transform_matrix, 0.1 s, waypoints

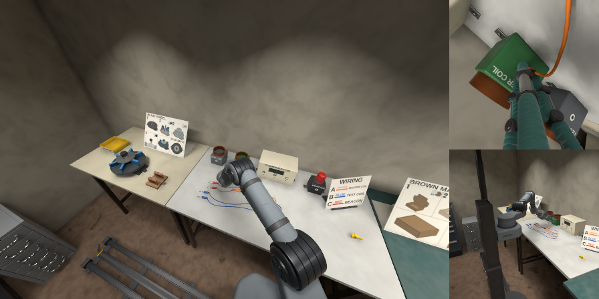R 729 383 59, 82 0 -58, -58 0 -82, 16. Base. Camera 20 201 842, 71 29 -64, 37 -93 0
matrix: 0.001 -0.576 0.817 0.729 -1.000 -0.003 -0.002 0.383 0.004 -0.817 -0.576 0.059; gripper: 0.016
base: 0.000 0.000 0.000

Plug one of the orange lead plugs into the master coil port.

matrix: -0.003 -0.575 0.818 0.728 -1.000 -0.010 -0.011 0.383 0.015 -0.818 -0.575 0.059; gripper: 0.000
